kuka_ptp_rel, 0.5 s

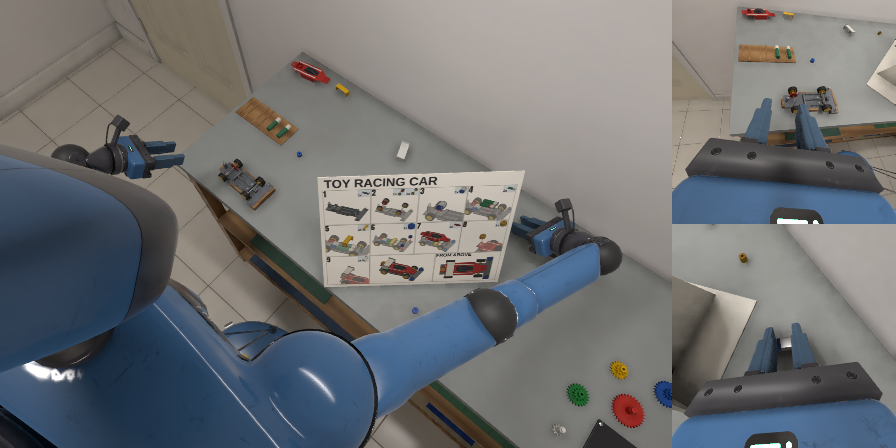R joints 34 55 27 47 -86 83, 687 -430 30, 39 62 -68, 85 -53 0, 23. L joints 58 1 134 60 -109 132, 404 388 150, 75 -34 -57, -42 -91 -1, 35. Torso joints 557. Base. Camera 75 -259 1002, 37 22 -90, 48 -88 -2

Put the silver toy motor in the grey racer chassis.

R: PTP_REL {A1 -0.17, A2 -1.07, A3 7.04, A4 -0.55, A5 -4.54, A6 4.41}
R: GRIP(0.0)
L: PTP_REL {A1 0.05, A2 -0.01, A3 -0.02, A4 0.04, A5 -0.01, A6 -0.03}
